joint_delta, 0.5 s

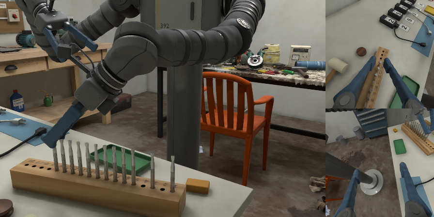R joints 17 52 6 125 -112 118 -71, 386 -239 252, 5 75 -66, 98 -16 -12, 124. L joints 70 5 -56 39 110 -77 145, 744 -48 128, 18 -68 -71, -97 -25 0, 25. Camera 1197 368 367, -89 -35 -30, -36 93 0

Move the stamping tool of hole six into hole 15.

L492628534600580406515500
